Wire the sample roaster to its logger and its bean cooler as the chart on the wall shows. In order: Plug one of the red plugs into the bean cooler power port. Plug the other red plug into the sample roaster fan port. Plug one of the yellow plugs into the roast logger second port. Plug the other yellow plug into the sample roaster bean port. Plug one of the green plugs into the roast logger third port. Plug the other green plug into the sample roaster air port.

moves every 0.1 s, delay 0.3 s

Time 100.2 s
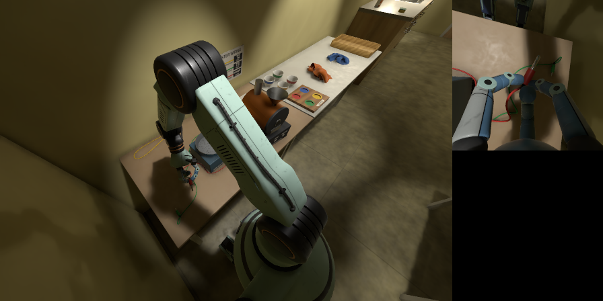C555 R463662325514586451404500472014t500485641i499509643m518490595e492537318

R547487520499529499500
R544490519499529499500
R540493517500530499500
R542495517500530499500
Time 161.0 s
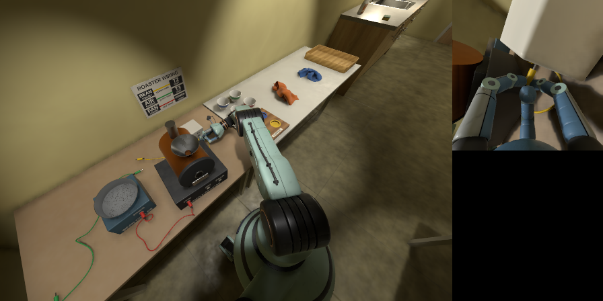C555 R464684395419532451528595515011t500490641i501511644m518490595e523609359

R495499495
hold
hold
hold
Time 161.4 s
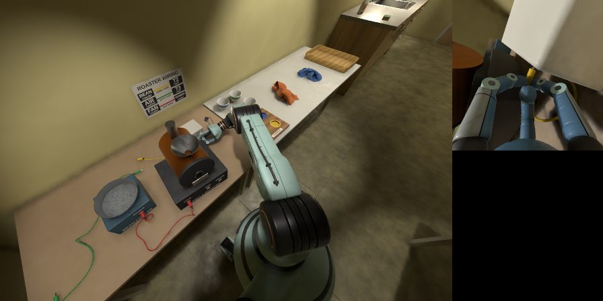C555 R461683392419532451528595515011t500490641i501511644m518490595e521606358

hold
hold
hold
R497499498
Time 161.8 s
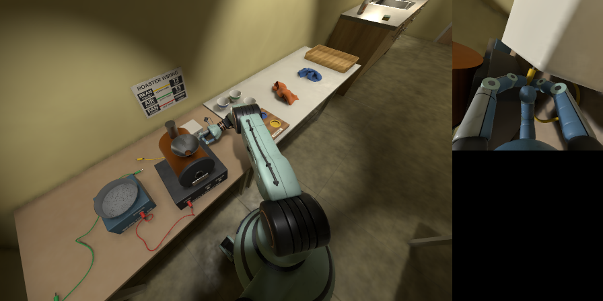C555 R461683392419532451528595515011t500490641i501511644m518490595e521606358

R494498496
R493498495
R494498495
R496499497
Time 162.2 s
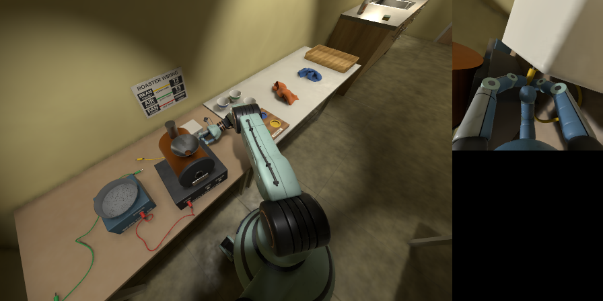C555 R460683391419531451528595515011t500490641i501511644m518490595e520605358

hold
hold
hold
R499499499
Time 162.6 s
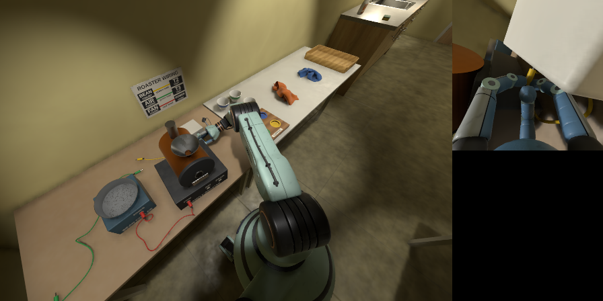C555 R458682390419532451528595515011t500490641i501511644m518490595e519603358

R498499498
R498500499
R498500501
hold
R499500501
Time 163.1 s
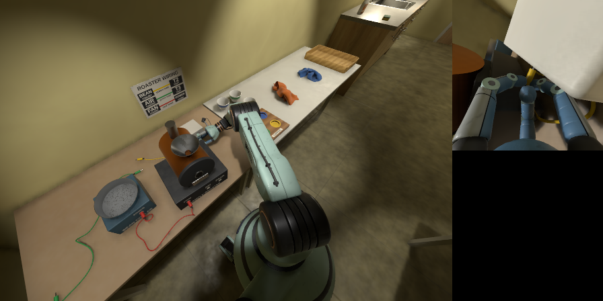C555 R457682389419532451528595515011t500490641i501511644m518490595e518602358

R499500501
R498500501
hold
hold
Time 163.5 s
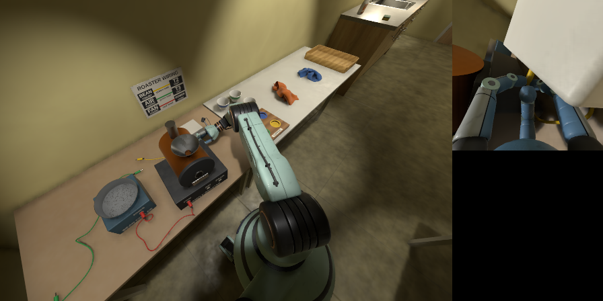C555 R457682390419531451528595515011t500490641i501511644m518490595e518603358

hold
R499500499502500499500
R498500498504500497500
R497499499506501496500
R498499499507501494500
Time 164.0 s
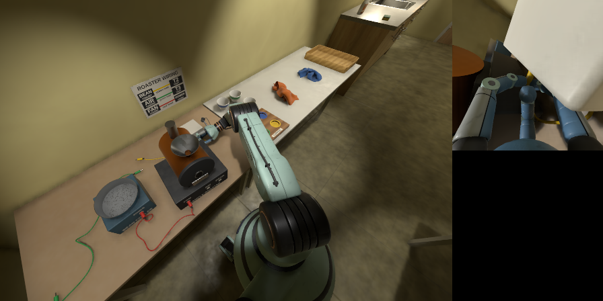C555 R457682390419532452528595516011t500490641i501511644m518490595e518602358

R497499499507500493500t500504497i497489496m500499500
R497499500506500493500
R497499500505501494500t500504497m499497499
R497499500505501495500m499497499
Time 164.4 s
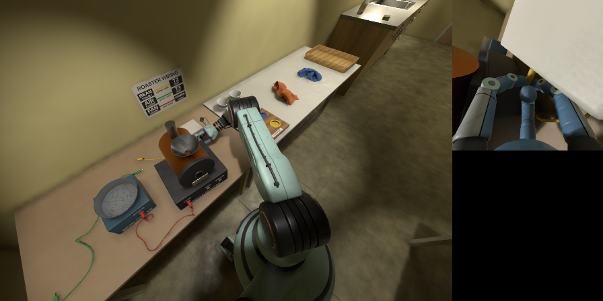C555 R456682390421542455534591524012t500490641i500511644m518491595e516593357

Rt500507496m499496499
Rt500509495m498497499
R497500499501501499500
hold
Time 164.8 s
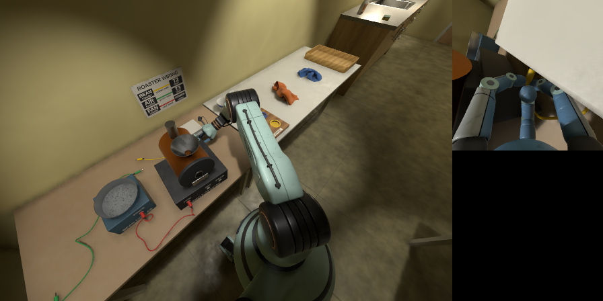C555 R456682390424551459541586530013t500488641i500510643m518489595e515588356

hold
R497501500493499503500
R497502500487497507500
R497503500487497509500
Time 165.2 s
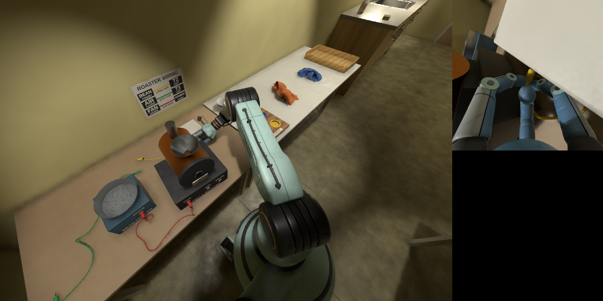C555 R456682390424551459541586531012t500489640i500511643m518489594e514588356

R497503500489499509500
R497502500497501503500t500506496m501504502
R497501500506502496500t500507496m501504504
R497499500510503492500t500508495m501504504
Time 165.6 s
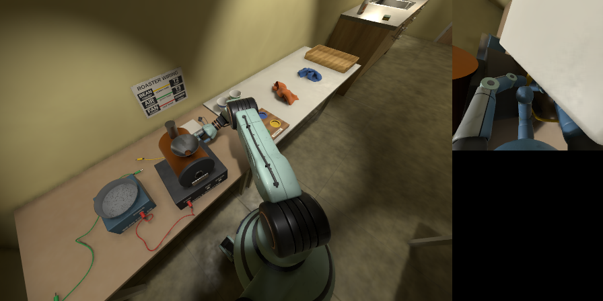C555 R455682390422536449531593519012t500489640i499511643m517487594e516604358

R498498500509503492500t500510494m501501501
R499499501502502498500t500511494m500500499
R499501502495501506500t500512493m500499497
R500503502491501510500
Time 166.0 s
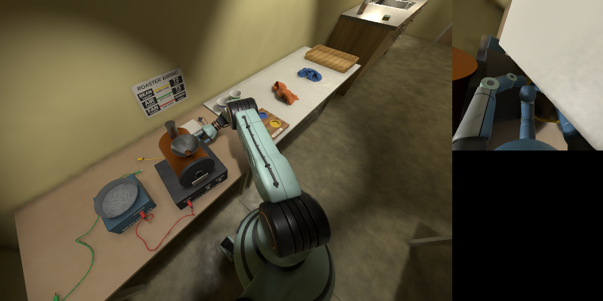C555 R455682390423544454537590525012t500490639i500511643m518491597e515593357

R500503502491502510500
R499502501495501506500
hold
hold
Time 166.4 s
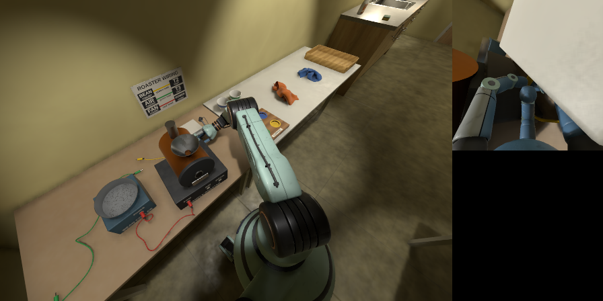C555 R455682390419534453529594518012t500491639i500513644m518490595e517603358

hold
R499500501504501495500
R498499501509501490500
R498498501511501489500
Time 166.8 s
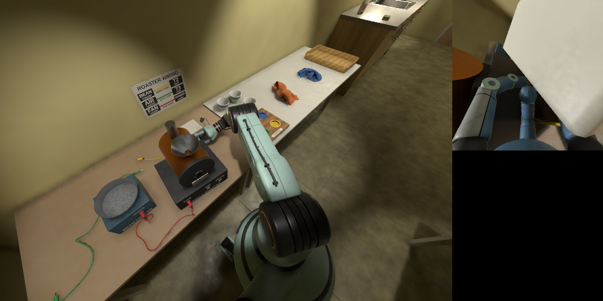C555 R455682390418530452526595515012t500492639i500513644m518490594e517604358

R498499501511501489500
R499499501507500492500
R499500501502500497500
hold
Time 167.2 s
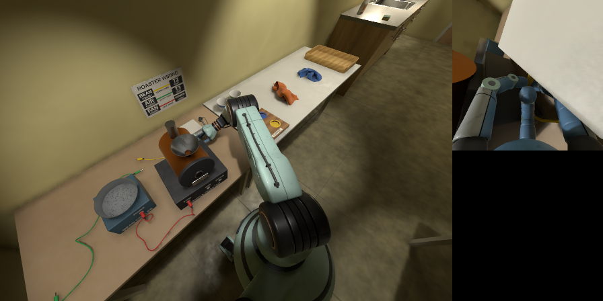C555 R454682390422546458538589526012t500492639i500513644m518490594e514589357

hold
R500501501
R501501501500499499500
hold
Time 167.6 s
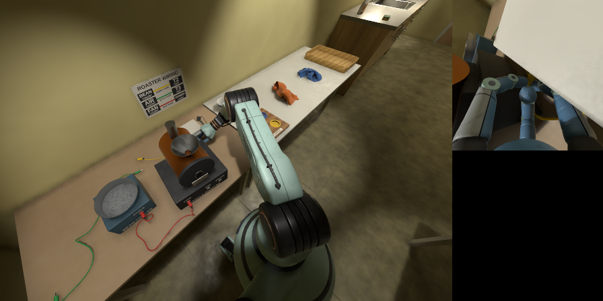C555 R454682390424551460542586530012t500492639i499513644m518490594e514588356

hold
hold
Rt500494498i499500500m500500501
Rt500493501i499500500
Rt500493500i500499500
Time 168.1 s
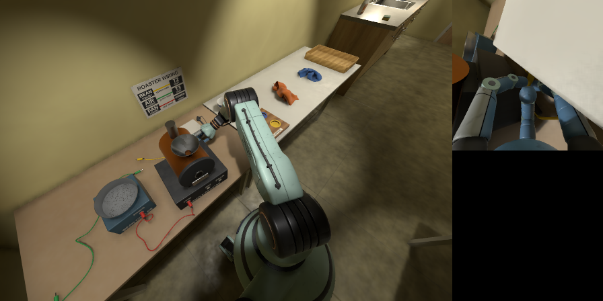C555 R454682390425552460542585530012t500492639i500513644m518490594e514588356

Rt500493500i501500500
Rt500493500
Rt500491501
R500500500t500490502
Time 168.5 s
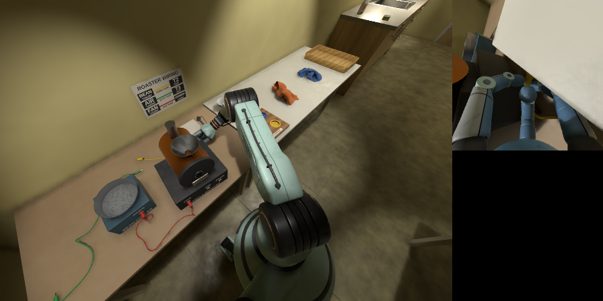C555 R455682390425552460542585530017t500484639i499513644m518490595e514588356

Rt500490501
Rt500490501
Rt500490501
Rt500492500
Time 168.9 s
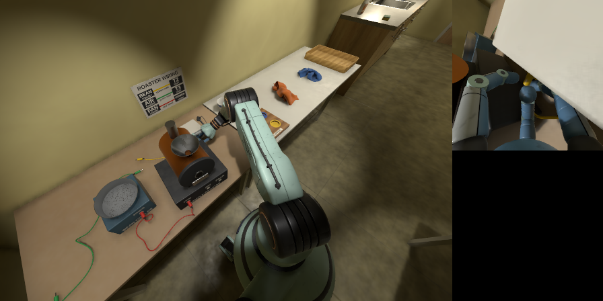C555 R455682390425552460542585530025t500472640i500513644m518490595e514588356

Rt500495500
R501501500t500497501
R503503500
R505505501500499500500
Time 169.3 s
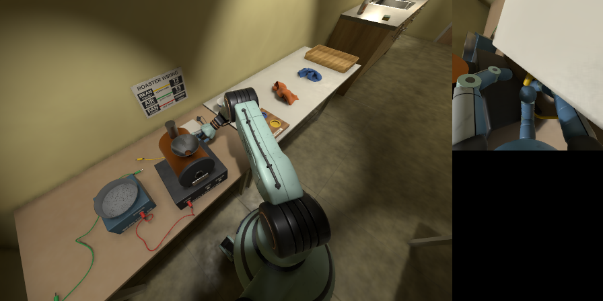C555 R455682390425552460542585530032t500462640i500513644m518490595e514588356

R505507501500498500500
R505508501499498500500t500501500
R504506499497496500500
R502503496495493500500
